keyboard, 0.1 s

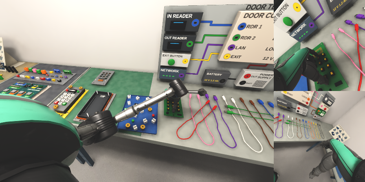R 478 144 -78, -1 100 0, 79 1 61, 96, tips 15 -12 123, 21 106 124, 4 106 125, -13 107 122, -28 104 102. L 198 482 458, 2 100 0, -18 0 -98, 61, tips 15 7 125, 15 -95 126, 6 -44 68, -10 -40 61, -21 -40 55. Base. Camera 507, -2 64 77, 100 3 0

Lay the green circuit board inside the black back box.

L> r1 x15
